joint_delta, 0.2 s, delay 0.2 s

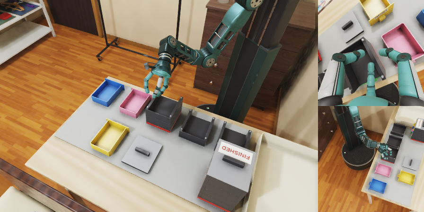R joints 10 22 106 56 -80 116, 603 53 155, 51 26 -82, -34 -81 -47, 38, tips 0 -26 152, 27 16 152, -21 12 152. Torso joints 691. Base. Camera 947 693 900, -33 -57 -76, -87 49 1

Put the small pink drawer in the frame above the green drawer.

R483520527241470607498t500499500i496497500m499501500 B500500500
